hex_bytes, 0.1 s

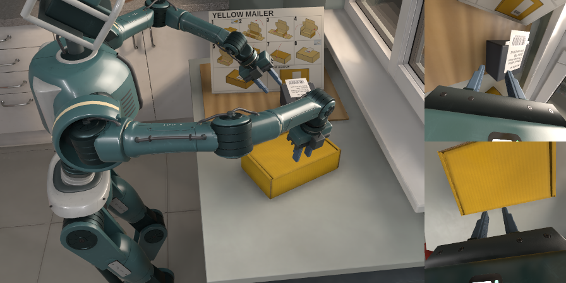R 211 925 1030, -11 98 18, 88 1 48, 30. L 162 938 1406, 59 80 0, 80 -59 -8, 45. Base. Camera 1056, -3 64 77, 100 5 0

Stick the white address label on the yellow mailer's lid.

800800800800800800B978FB7DF84C6EC83F781962800800800
